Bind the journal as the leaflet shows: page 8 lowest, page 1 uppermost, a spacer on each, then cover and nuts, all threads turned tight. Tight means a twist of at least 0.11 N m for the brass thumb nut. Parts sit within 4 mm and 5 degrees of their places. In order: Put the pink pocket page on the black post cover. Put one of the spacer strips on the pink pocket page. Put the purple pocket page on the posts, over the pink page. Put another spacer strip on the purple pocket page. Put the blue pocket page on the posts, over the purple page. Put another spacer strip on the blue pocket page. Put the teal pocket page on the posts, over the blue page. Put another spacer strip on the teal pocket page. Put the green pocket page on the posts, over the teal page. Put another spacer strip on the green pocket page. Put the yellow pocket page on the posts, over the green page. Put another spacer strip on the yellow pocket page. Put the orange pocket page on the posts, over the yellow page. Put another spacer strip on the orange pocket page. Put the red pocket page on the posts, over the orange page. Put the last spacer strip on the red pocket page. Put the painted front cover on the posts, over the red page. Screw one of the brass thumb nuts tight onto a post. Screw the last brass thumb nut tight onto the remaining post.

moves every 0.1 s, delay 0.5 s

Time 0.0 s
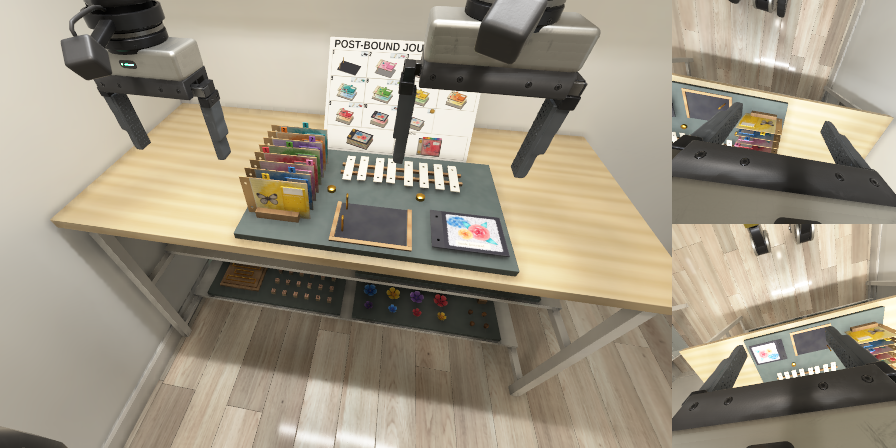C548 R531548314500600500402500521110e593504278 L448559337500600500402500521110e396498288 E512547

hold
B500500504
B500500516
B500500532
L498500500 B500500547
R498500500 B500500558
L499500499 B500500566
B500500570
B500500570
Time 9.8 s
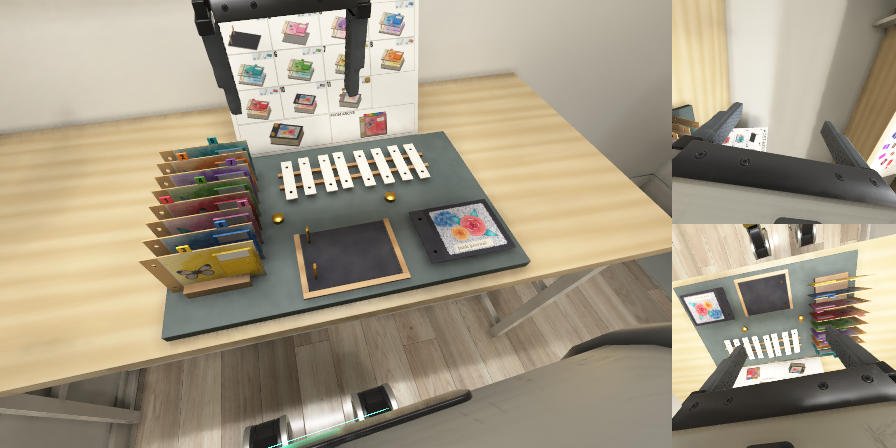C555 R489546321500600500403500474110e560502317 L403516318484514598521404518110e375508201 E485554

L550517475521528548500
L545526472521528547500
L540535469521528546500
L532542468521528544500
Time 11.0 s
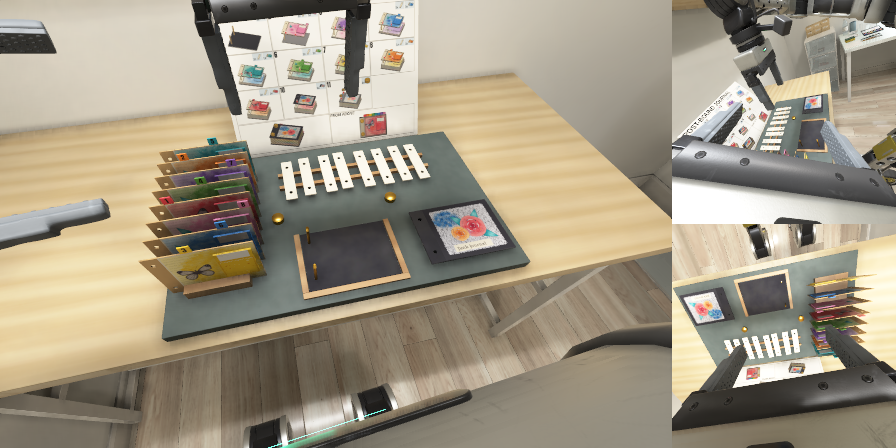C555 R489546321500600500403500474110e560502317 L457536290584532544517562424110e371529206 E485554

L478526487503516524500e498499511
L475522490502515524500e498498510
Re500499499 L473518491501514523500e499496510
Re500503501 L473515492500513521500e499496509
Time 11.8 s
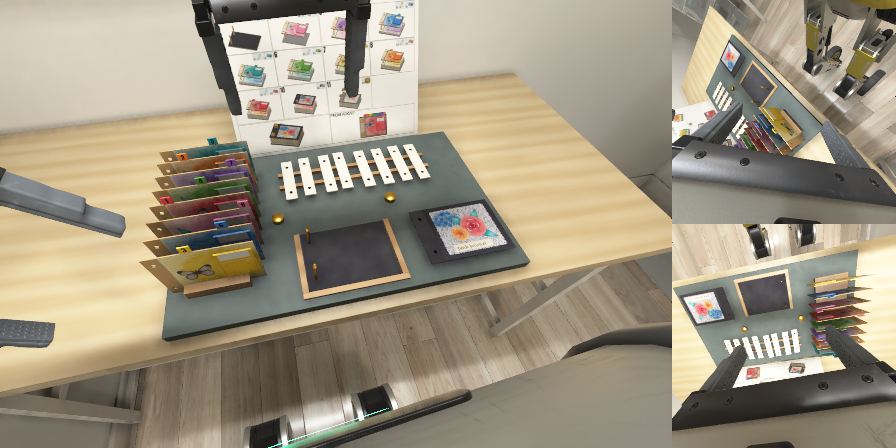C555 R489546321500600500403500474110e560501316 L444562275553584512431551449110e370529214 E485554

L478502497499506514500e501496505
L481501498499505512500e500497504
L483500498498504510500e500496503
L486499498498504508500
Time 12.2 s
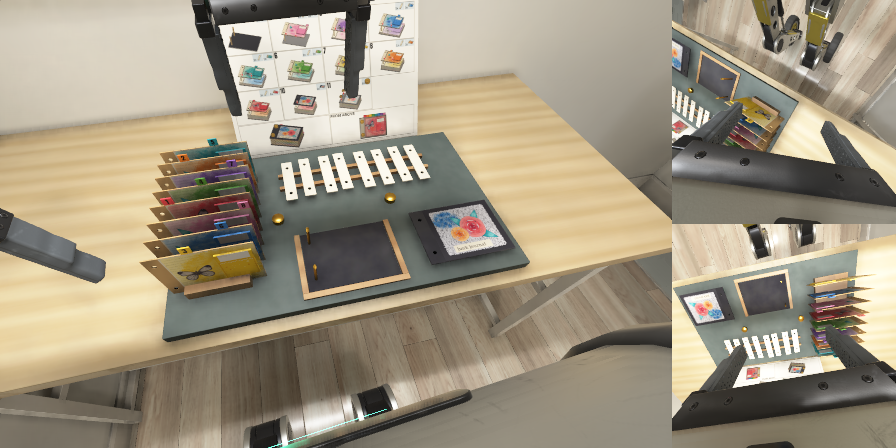C555 R489546321500600500403500474110e560502317 L432566273528596505412528462110e370527217 E485554

L490499499499503507500
L493499500500502505500
L496499500500501503500
hold
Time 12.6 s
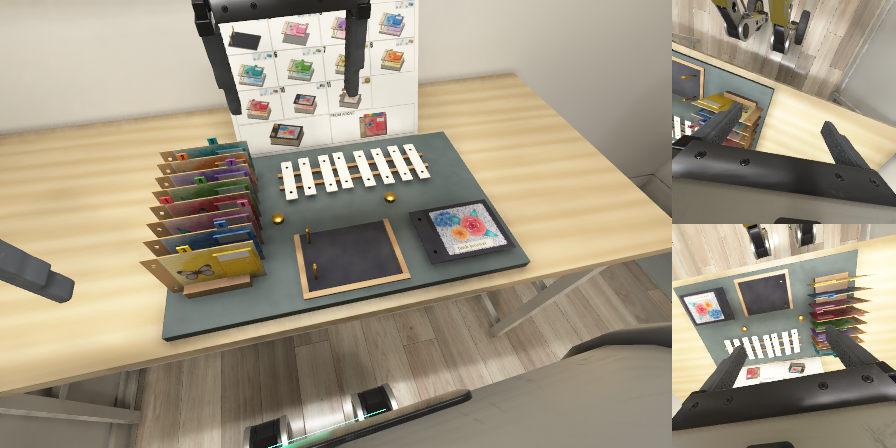C555 R489546321500600500403500474110e560501317 L423567272509600502405509471110e370525218 E485554

hold
R499503498494504501460 L500500500
R497506497486509503460
R496511496478515505460
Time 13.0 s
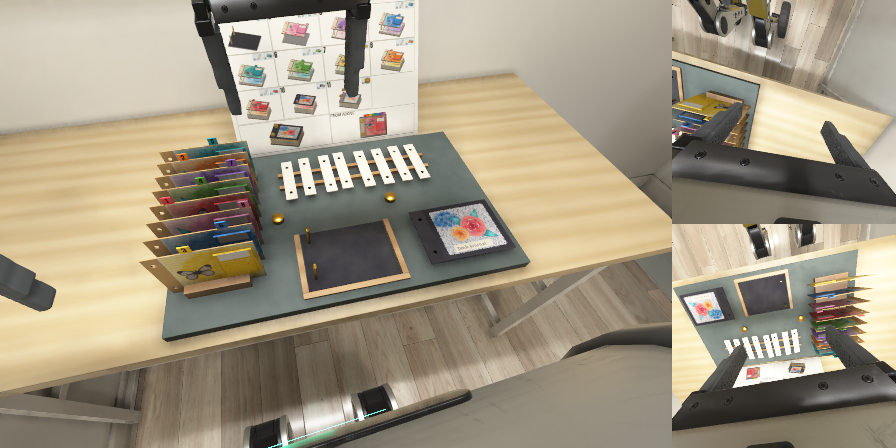C555 R489546321500600500403500474110e560502317 L419567271500600500403500474110e370525219 E485554

R495515494472519505460
R494521494469520505460
R493526495469521506460
R493533497471523506479
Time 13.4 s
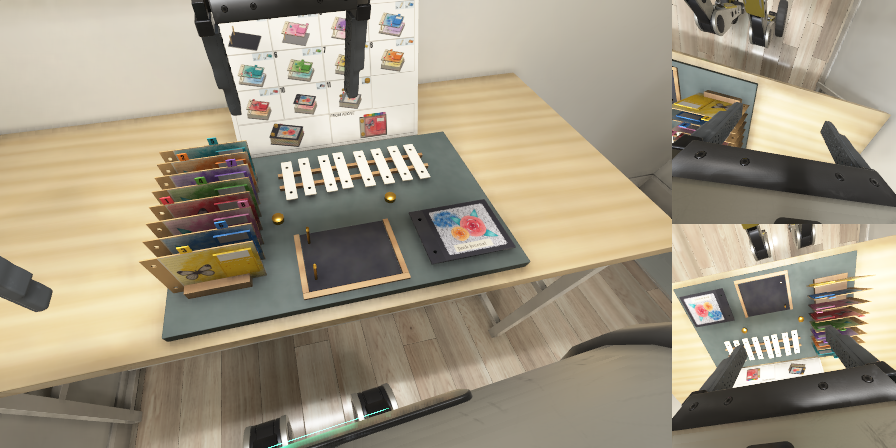C555 R489547320499600494402497478096e561504318 L418567271500600500403500474110e370525219 E485554

R493539498473525506500
R492543500476528507500
R490544502480530508500e529539490
R489540503484532509500e532533486
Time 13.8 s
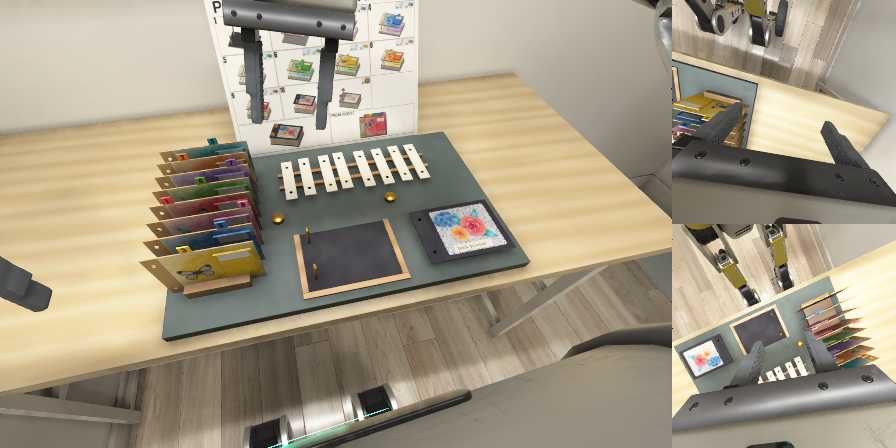C555 R486554318484588456401487509030e564518320 L418567271500600500403500474110e370525219 E485554

R489535504487534509500
R489529505488535509500
R489523505489534509500
R487518504491529509500
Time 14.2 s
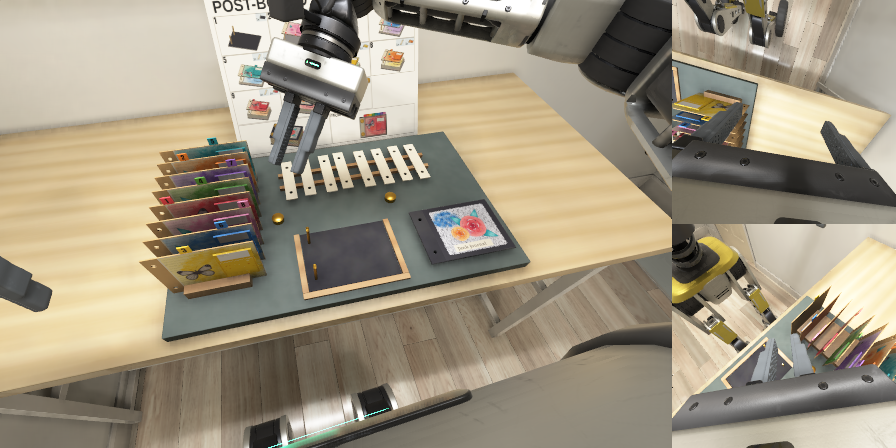C555 R483571318454564438415489552020e574536318 L418567271500600500403500474110e370525219 E485554

R486515503493523507500
R487511502496514504500
R491506500499506502500
R495502499
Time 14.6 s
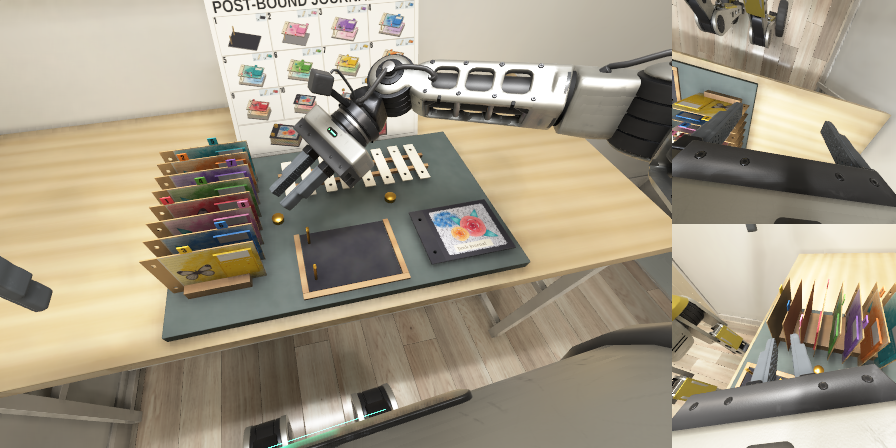C555 R478586319420544459452495588020e587549310 L418567271500600500403500474110e370525219 E485554

hold
hold
hold
hold
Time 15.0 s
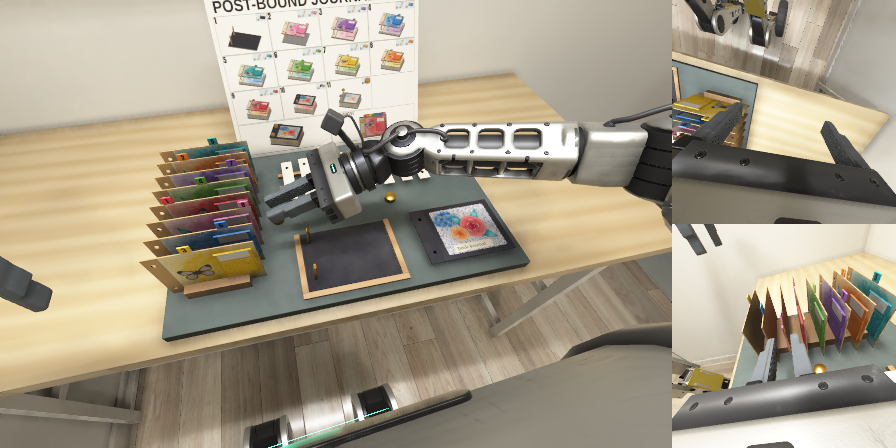C555 R473592321408534481479500598020e589555307 L418567271500600500403500474110e370525219 E485554

R494502499
R487505497
R482507496
R480507496
R481506496
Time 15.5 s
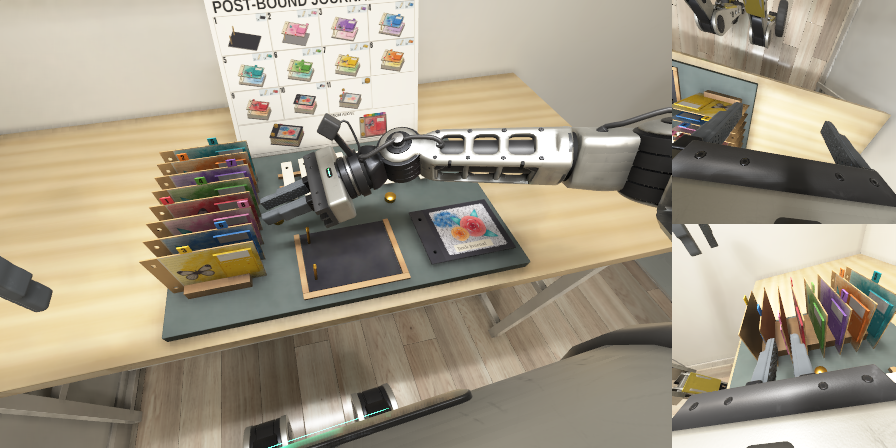C555 R472592320408534481480500598020e588555307 L418567271500600500403500474110e370525219 E485554

R485505497500499500500
R492503498
R498501499500500500480
R500500500
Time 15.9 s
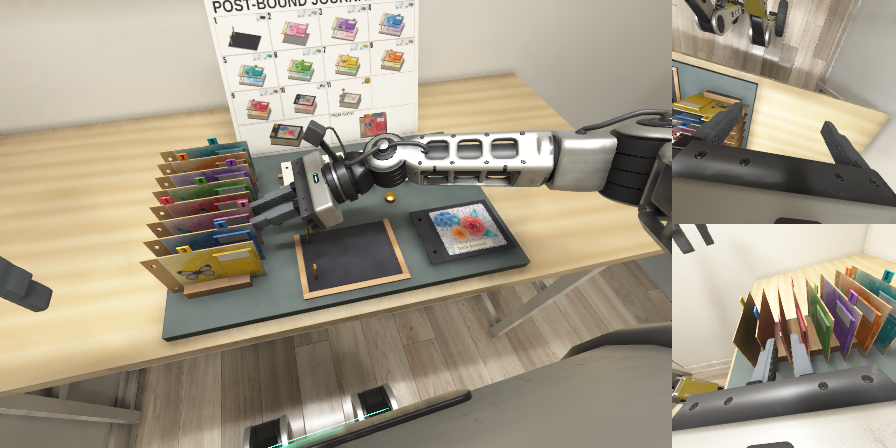C555 R465594319408534481480500598020e582557309 L418567271500600500403500474110e370525219 E485554

hold
hold
R501498500
R508490502
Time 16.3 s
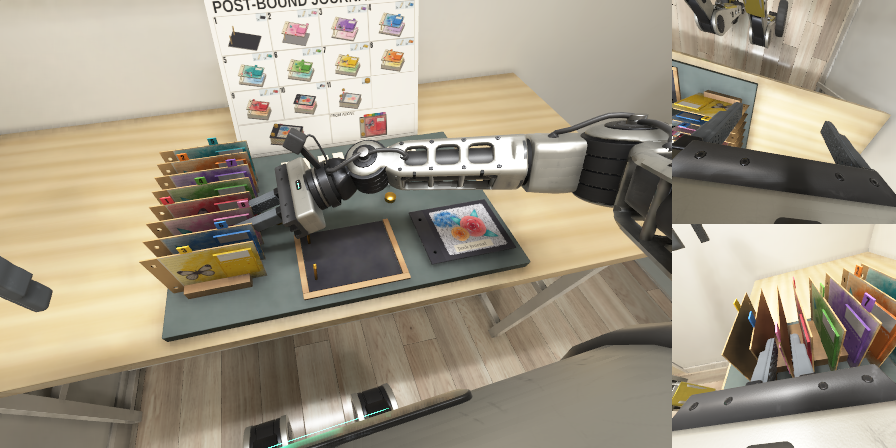C555 R461596318408534480479500598018e579558310 L418567271500600500403500474110e370525219 E485554

R517481504e516484500
R530473507e527478496
R542471509500500500500
R550475510
R553482511499500500500
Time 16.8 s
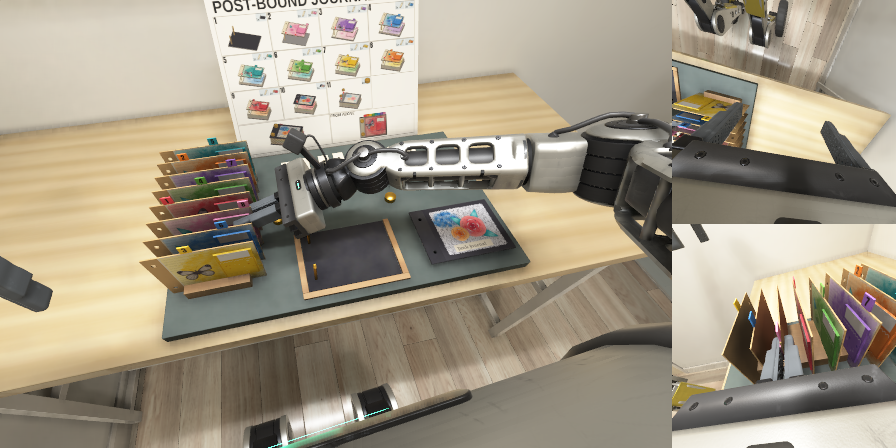C555 R461595318408534480479500598004e580557310 L418567271500600500403500474110e370525219 E485554

R554490511497500499500
R551495510494500498500
R540498507484501495500
R528500503474503492500
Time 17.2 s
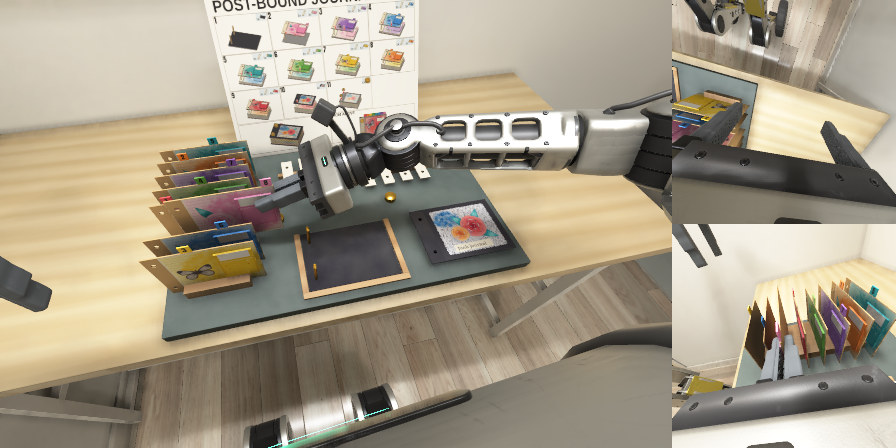C555 R476584321408534481479500598004e595548305 L418566271500600500403500474110e370525219 E485554

R520501500467504489500
R517502497465504488500e499490504
R515503496464504488500e497493505
R514505495464504488500
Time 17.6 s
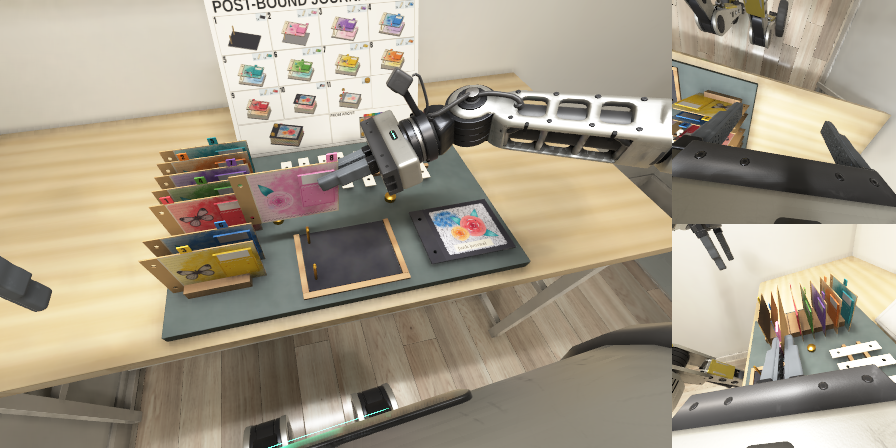C555 R498580325409535479480507598004e606544296 L418566271500600500403500474110e370525219 E485554

R512507494464504487500
R511509495464504487500
R509512495464504488500
R507515495466504488500
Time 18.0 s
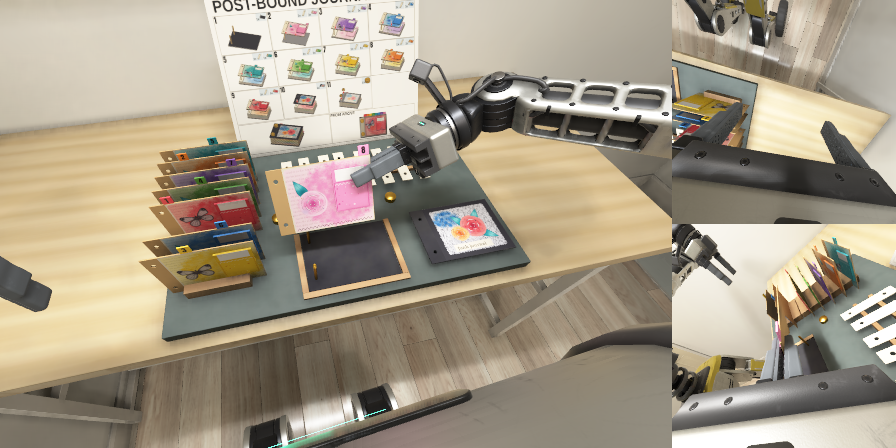C555 R507580325413536467491555583004e606540297 L418566271500600500403500474110e370525219 E485554

R505517496472504490500
R503519498480503493500
R502516499489501497500
R501511499496500499500
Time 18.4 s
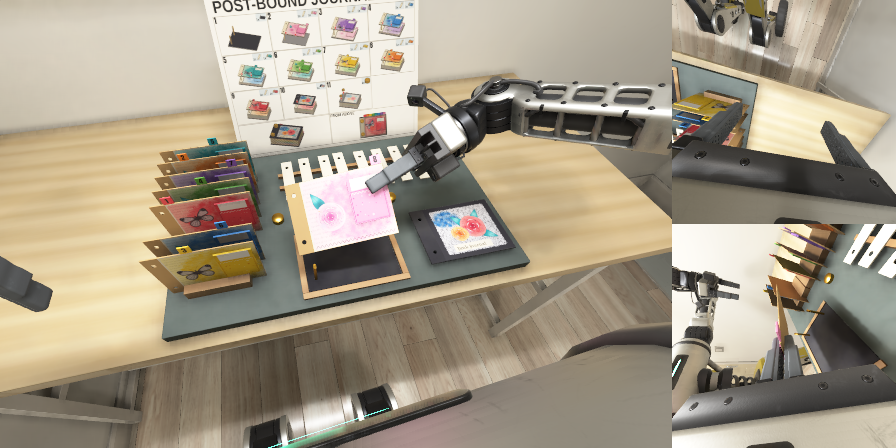C555 R513583323416529454508590542004e604542299 L418567271500600500403500474110e370525219 E485554

R500505500
hold
hold
hold
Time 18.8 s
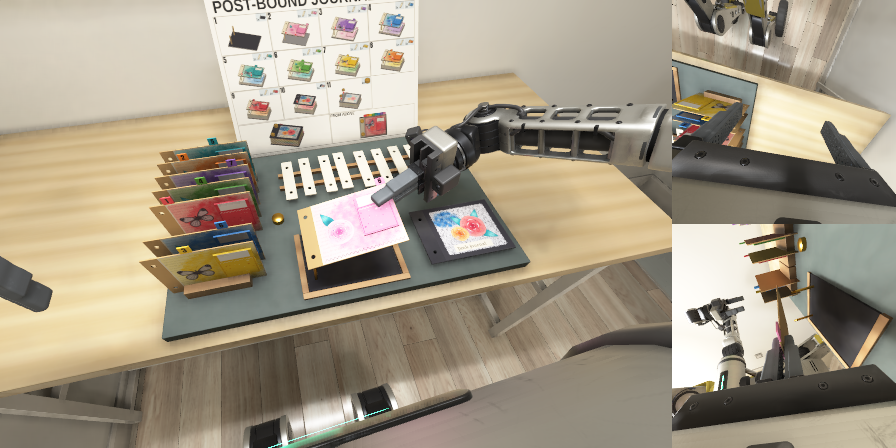C555 R515591321417521448521598506004e601546301 L418567271500600500403500474110e370525219 E485554

hold
R500504500e499499501
R500508500501501500500e498500502
R499509501
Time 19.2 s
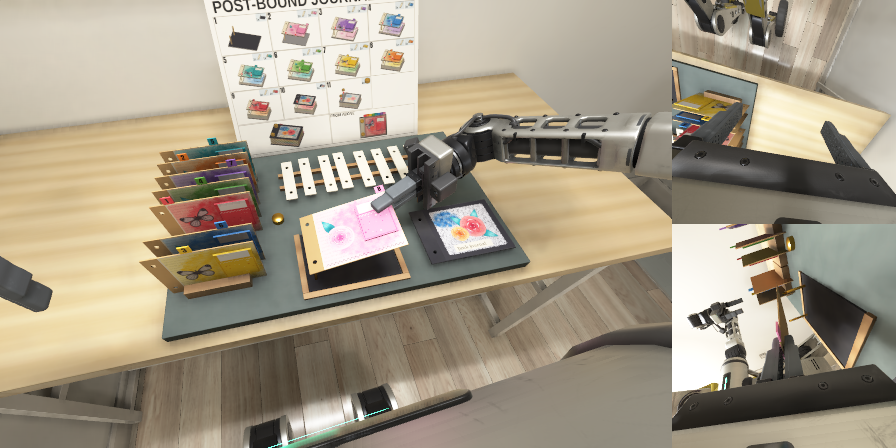C555 R515593321417521448522598504004e600547301 L418567271500600500403500474110e370525219 E485554

R499509501
R500507499
R502503498
R502502499
R500503500
hold
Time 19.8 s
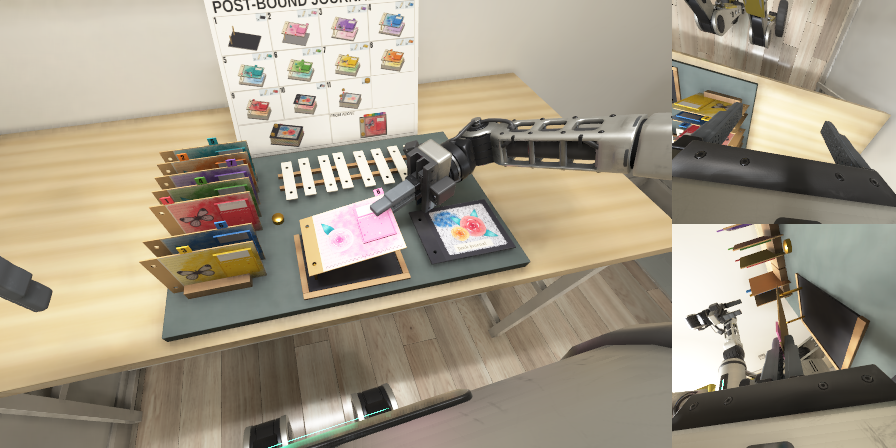C555 R514596321417521448521598505004e599547302 L418567271500600500403500474110e370525219 E485554

hold
hold
R500505500501500497500
R500509499501500494500
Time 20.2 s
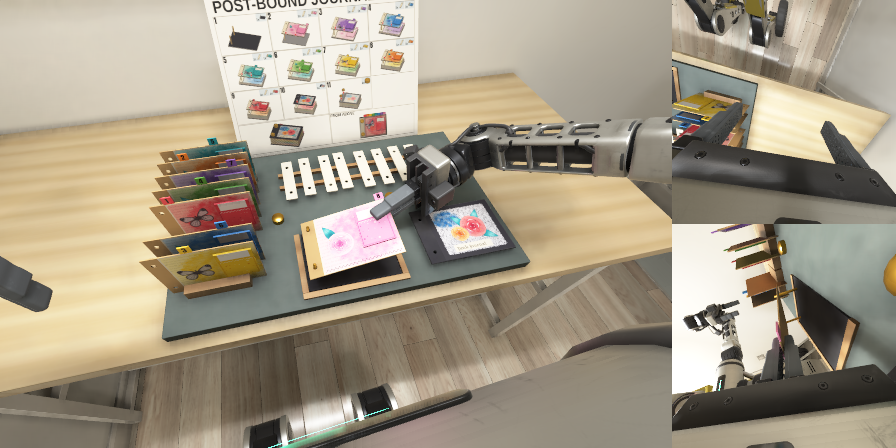C555 R515597321417521449521598505004e599548302 L418567271500600500403500474110e370525219 E485554

R500511498501500493500
R500511497501500494500
R501507498501500496500
R501504499501499498540
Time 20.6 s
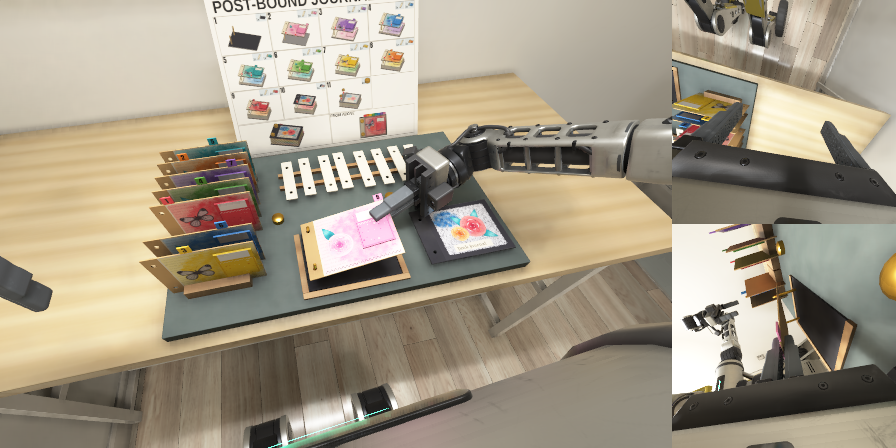C555 R515599321417523449523597506004e599548302 L418567271500600500403500474110e370525219 E485554

R501503499501499498540
R500501500500500498540
hold
R501499501
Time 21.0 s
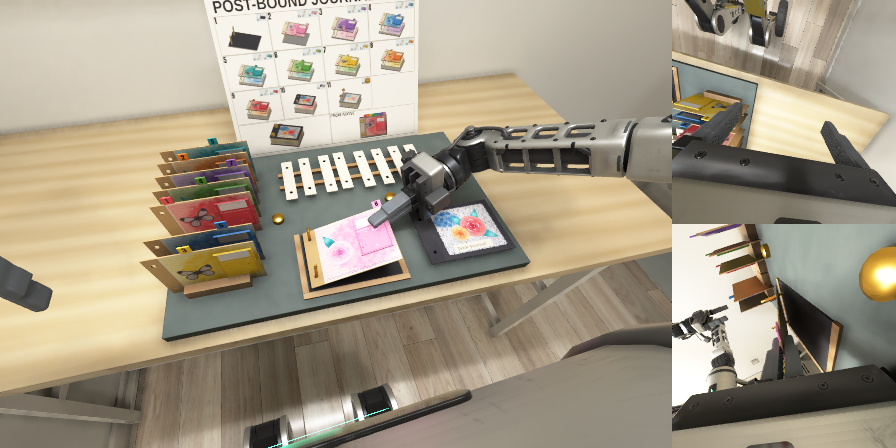C555 R514602320419529449530595507004e599548302 L418567271500600500403500474110e370525219 E485554

R506498503
R513498507
R520496513501501498500
R524494517503501494473
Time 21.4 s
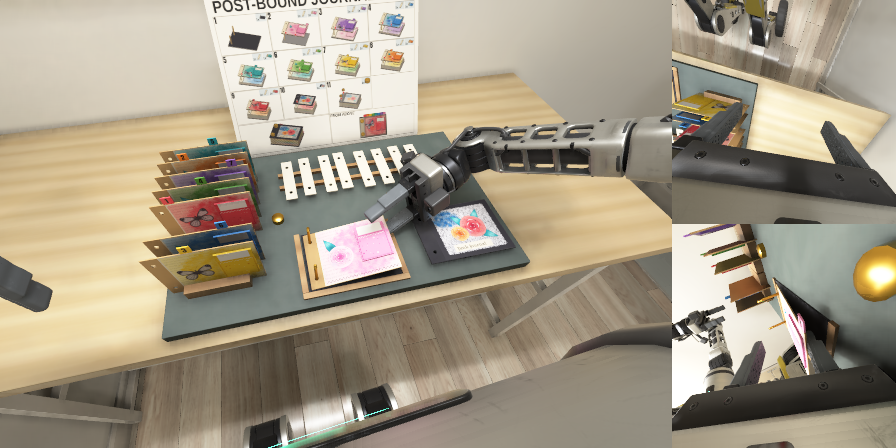C555 R515603320420531449532595507055e599547302 L418567271500600500403500474110e370525219 E485554

R523493523508502485500
R519492530512504476500
R518492538514506470500
R520494545515506468500e494469509
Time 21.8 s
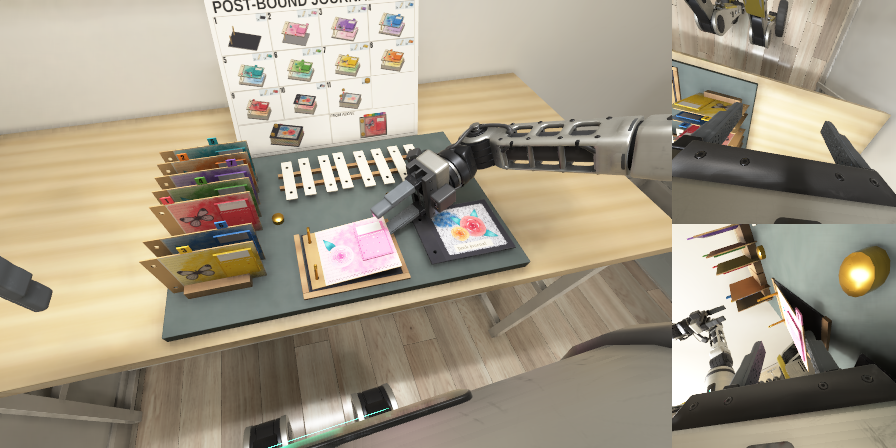C555 R520602323420532449533594507055e600546302 L418567271500600500403500474110e370525219 E485554

R521497550516506467500e485470516
R522499552516506467500
R522503550516506467500
R520507547516506468500
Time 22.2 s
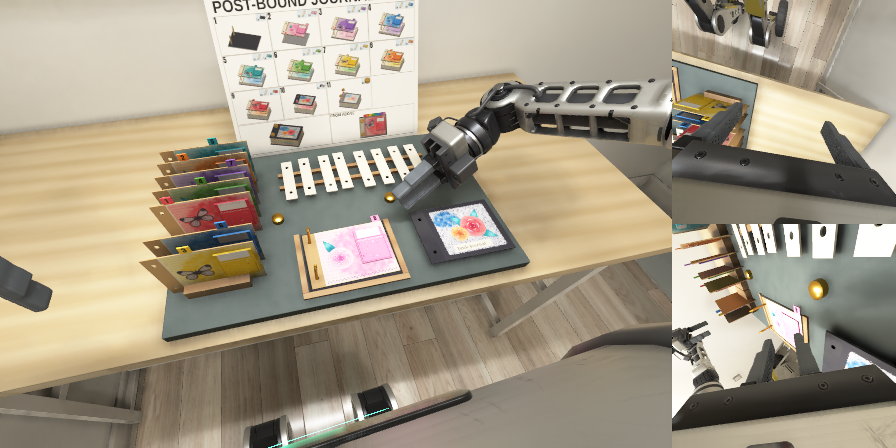C555 R529599336433563461561577518028e603536302 L418567271500600500403500474110e370525219 E485554

R515513538513505473500
R510517528510504479500
R506517515506502488500
R502512506
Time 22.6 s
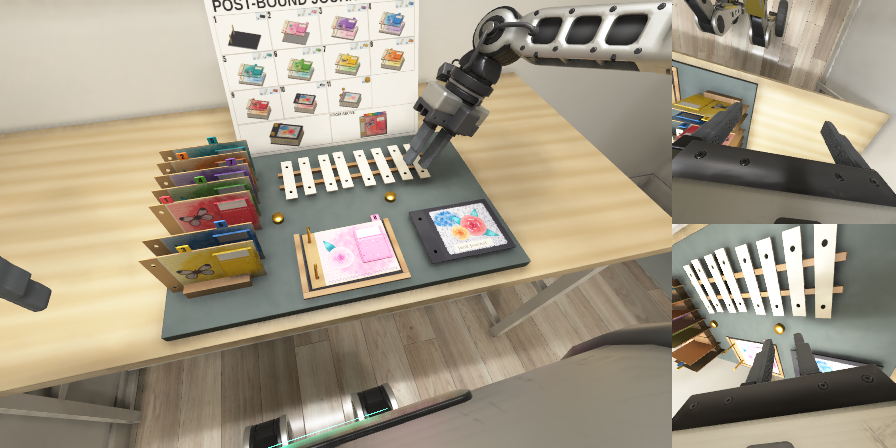C555 R538598357469594484591534524028e594525309 L418566271500600500403500474110e370525219 E485554

R500506501500500499500
hold
R500501499500500500500
hold
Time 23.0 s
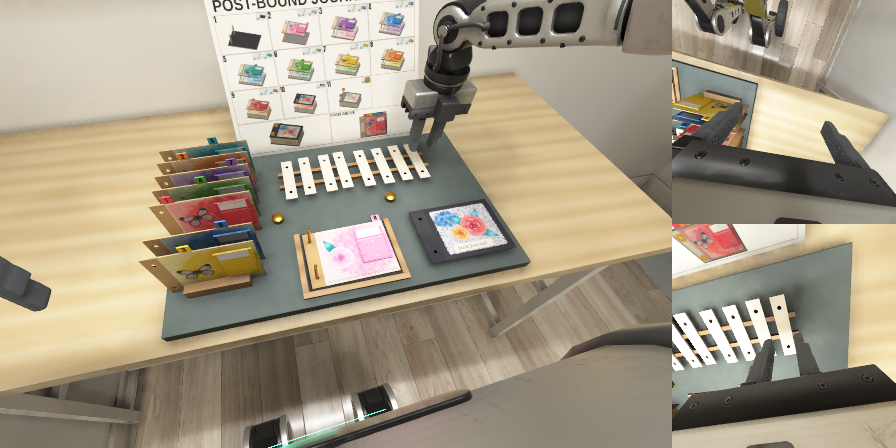C555 R543603370499600500598501521028e583523315 L418566271500600500403500474110e370525219 E485554

hold
hold
R498507499
R498514499500501500500
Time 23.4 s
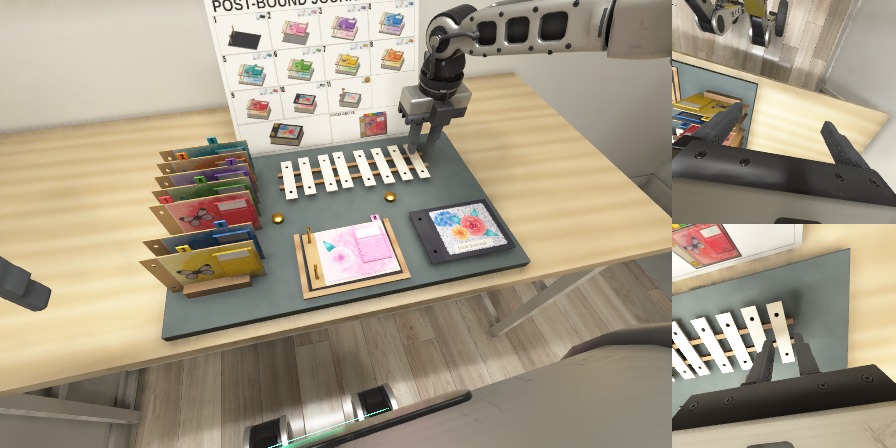C555 R544605370500600500598500521028e582524316 L418566271500600500403500474110e370525219 E485554

R499516499
R500514499
R500509500
hold
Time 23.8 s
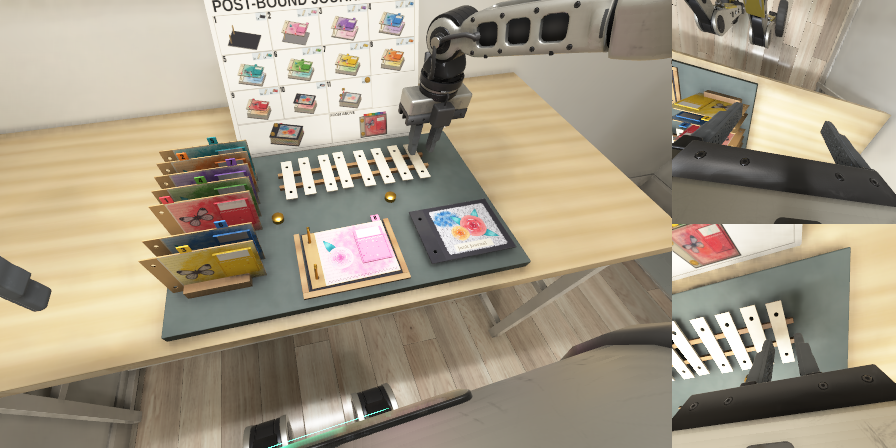C555 R543606370500600500598500521028e582524316 L418566271500600500403500474110e370525219 E485554

hold
R500501500500500500472
hold
hold
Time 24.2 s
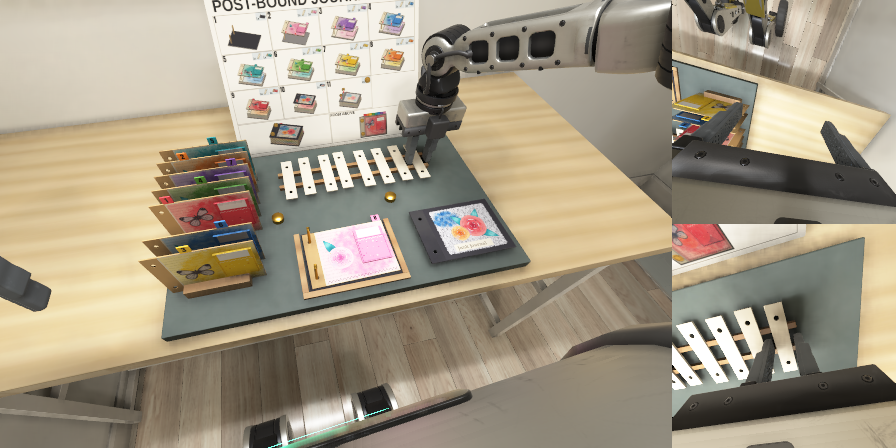C555 R543612370500600500598500520028e581527316 L418566271500600500403500474110e370525219 E485554

hold
R499500500
R498495498
R494487494
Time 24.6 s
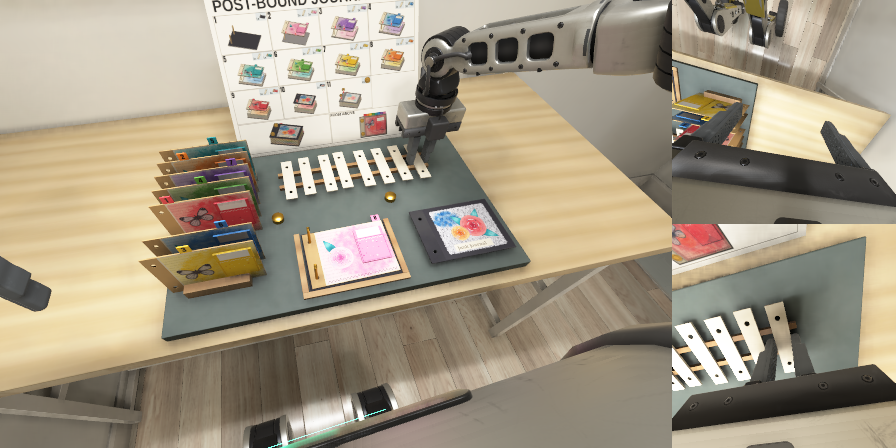C555 R543612370500600500598500520021e581527316 L418566271500600500403500474110e370525219 E485554

R487478484
R478474474
R472477465e504479496
R467483461
R465488459
R464490458
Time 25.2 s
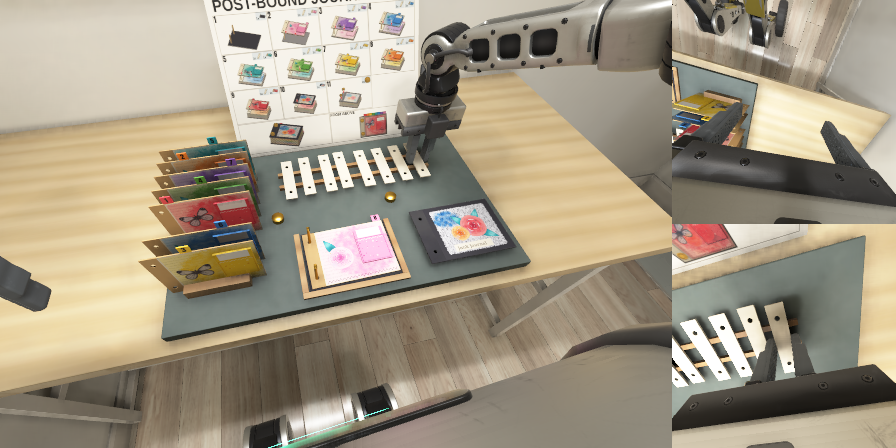C555 R541608368500600500598500520021e583524315 L418566271500600500403500474110e370525219 E485554

R464492458
R463495458
R463497459e476492507
R463498458e472491507
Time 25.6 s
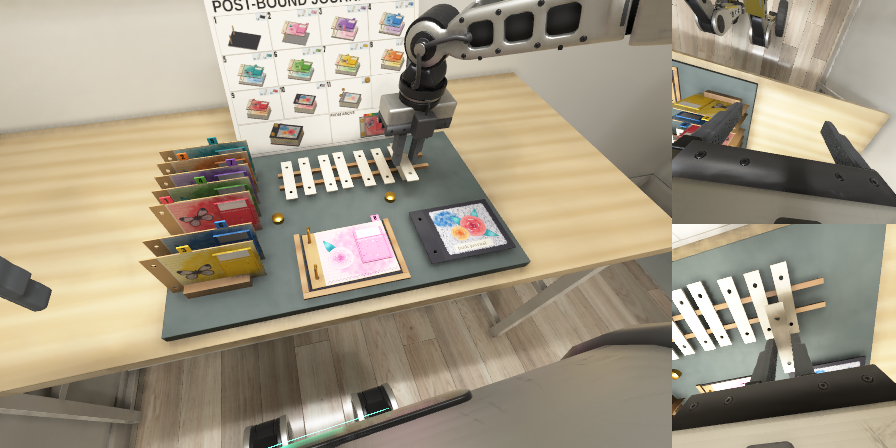C555 R528599353500600500598500520021e583516314 L418566271500600500403500474110e370525219 E485554

R463500458e468494507
R464502460e466499507
R467505465e466502506
R472508471e468502504
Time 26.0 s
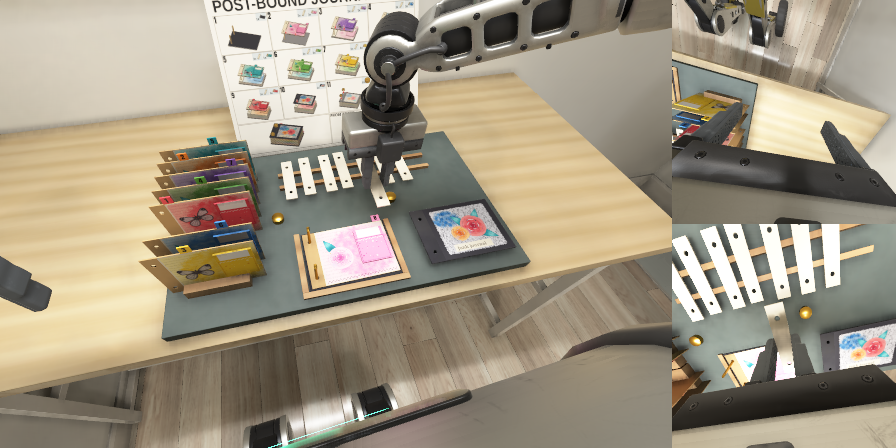C555 R513596335500600500598500520021e575513317 L418566271500600500403500474110e370525219 E485554

R482508481
R492506492
R498503498
hold
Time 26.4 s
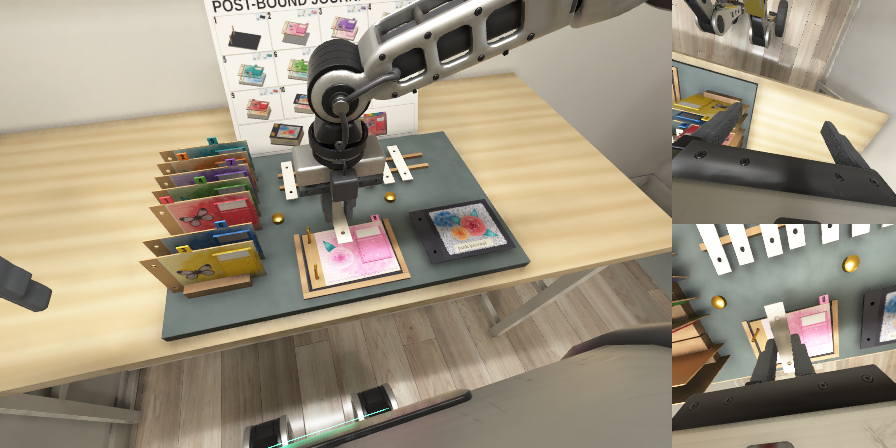C555 R497597317500600500598500520021e560512320 L418567271500600500403500474110e370525219 E485554

hold
hold
hold
R500505501
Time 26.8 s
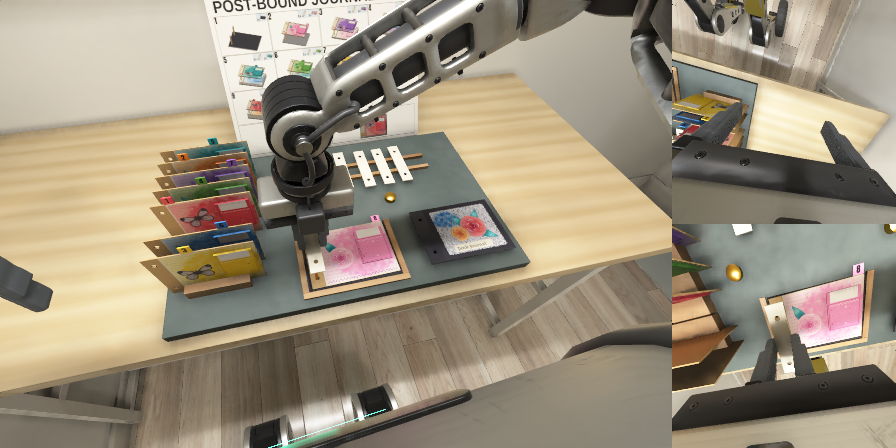C555 R490600311500600500598500520021e554513320 L418567271500600500403500474110e370525219 E485554

R499509501
R499510501
R499508501
R501506500
R503503499
R502504499
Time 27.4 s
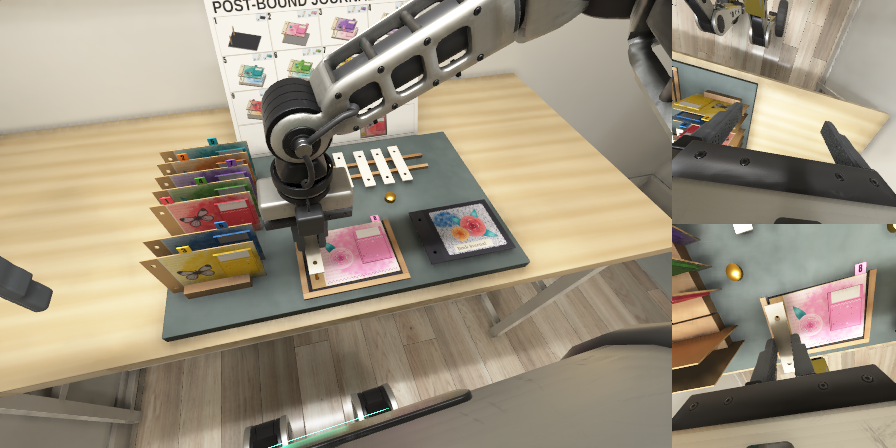C555 R490601311500600500598500520021e554514321 L418567271500600500403500474110e370525219 E485554

R501505500
R499502501
hold
hold
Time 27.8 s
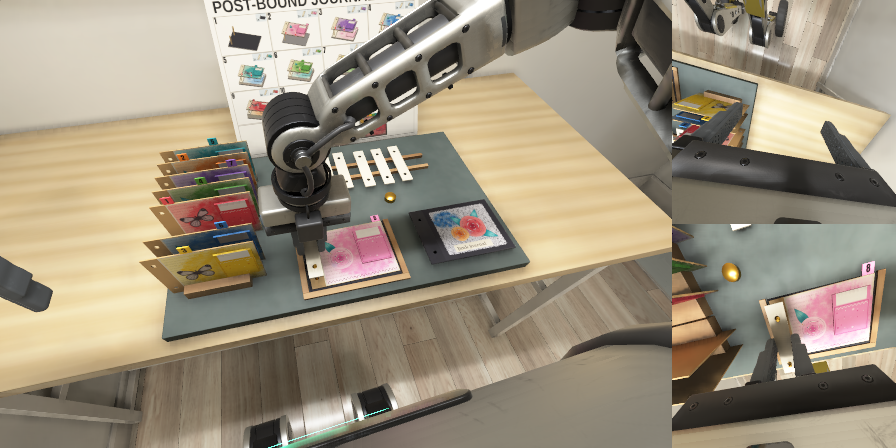C555 R490603311500600500598500520021e553515321 L418567271500600500403500474110e370525219 E485554

hold
R500507499
R501515499
R501518499
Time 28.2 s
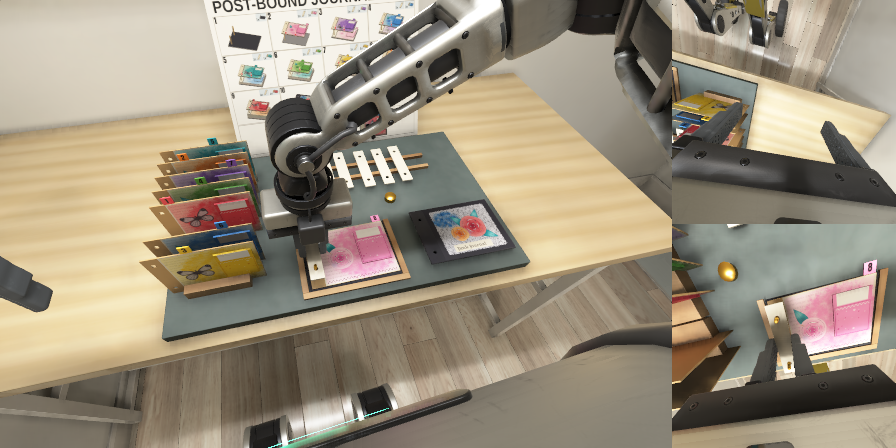C555 R490605311500600500598500520021e553516321 L418567271500600500403500474110e370525219 E485554

R501517500
R501511500
R501504500500500500510
R501500500500500500509
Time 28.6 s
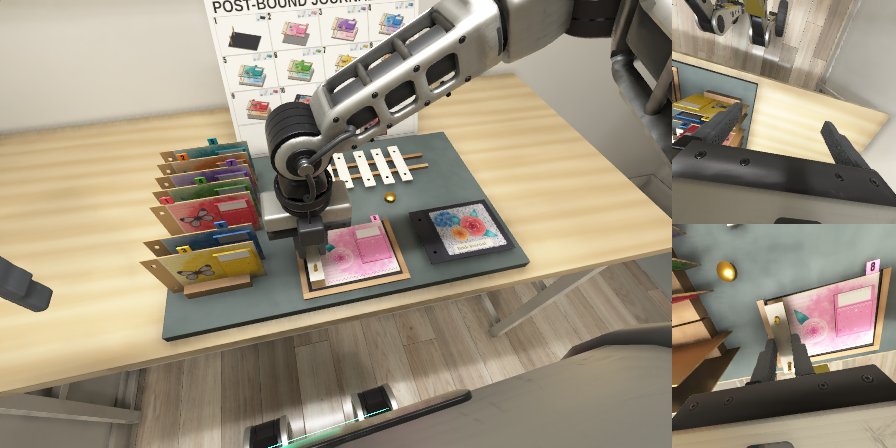C555 R490608311500600500598500520021e552518321 L418567271500600500403500474110e370525219 E485554

hold
hold
R500498500
R500490500
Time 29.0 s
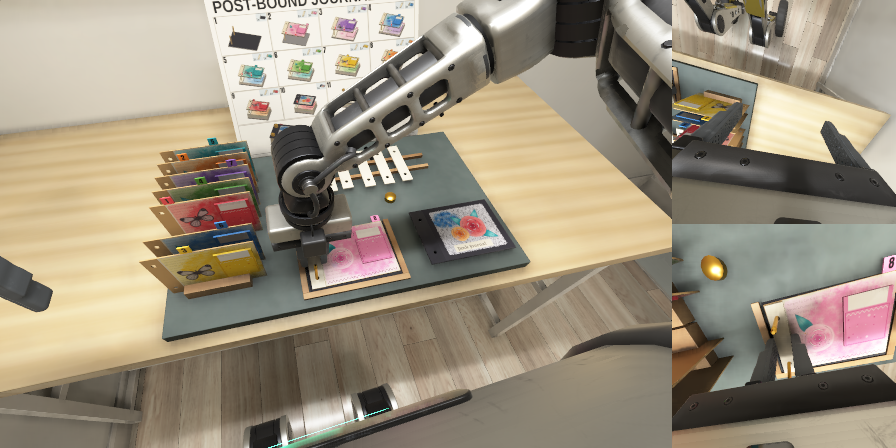C555 R490613311500600500598500520031e552521322 L418567271500600500403500474110e370525219 E485554

R500481500500499500500
R498474501499495503500
R498471503499489508490
R496476508498480515500
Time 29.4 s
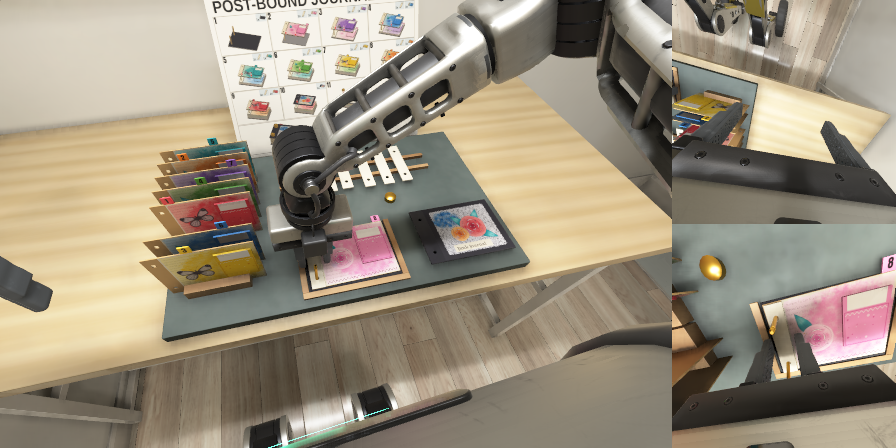C555 R491612310500600500598500520030e552521322 L418567271500600500403500474110e370525219 E485554

R493483512498474520500
R491489516500471523500e539512494
R489490520502471525500
R488491523505472525500
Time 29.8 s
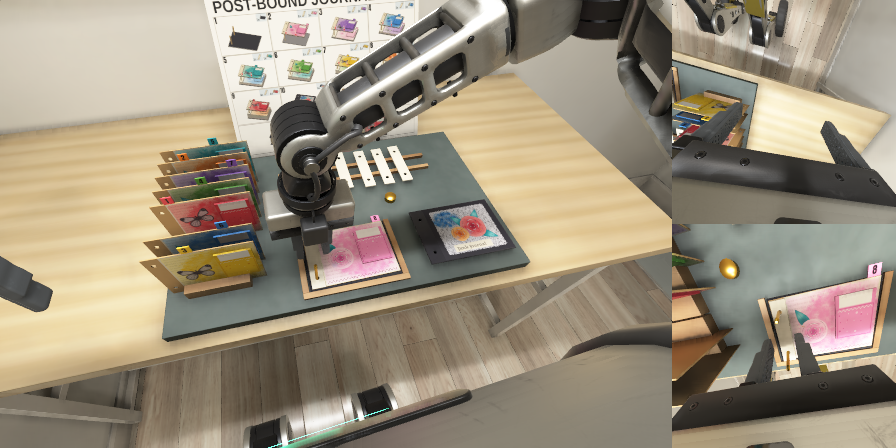C555 R490602311494600499596506528025e558516321 L418567271500600500403500474110e370525219 E485554

R487492526508473526500
R486493526510475527500
R486493527513477528500
R486494527516479528500
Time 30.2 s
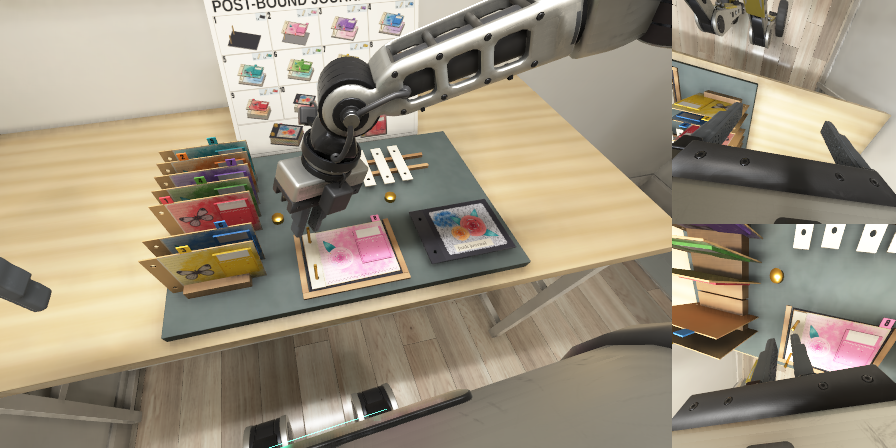C555 R486595318464593490570534563020e574520318 L418566271500600500403500474110e370525219 E485554

R485495526518481528500
R484496524520483529500
R483497522521485528500
R482499517520488524500
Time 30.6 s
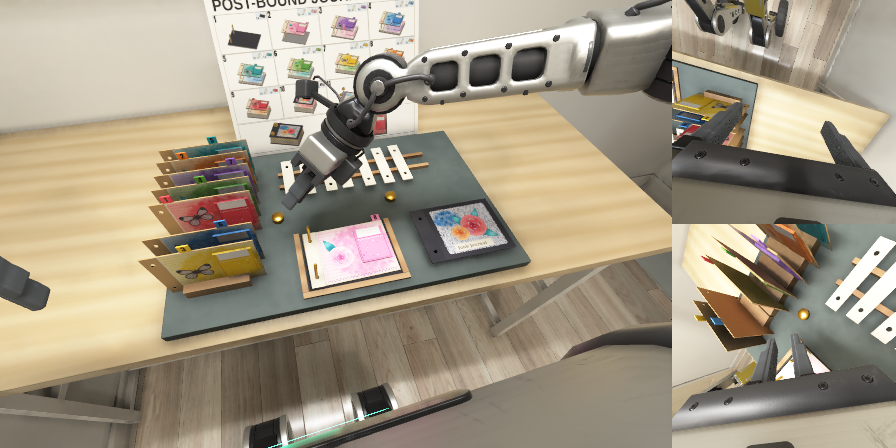C555 R480592329435575483526542587020e582534315 L418566271500600500403500474110e370525219 E485554

R481501511517492519500
R484503505510495512500
R489503501504498505500
hold
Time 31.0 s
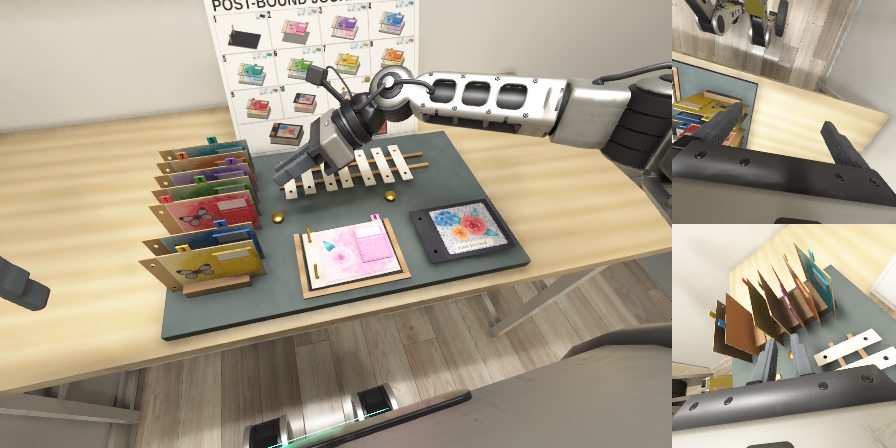C555 R474590340414548482489519598020e581552312 L418566271500600500403500474110e370525219 E485554

R499500500
hold
hold
R493502499
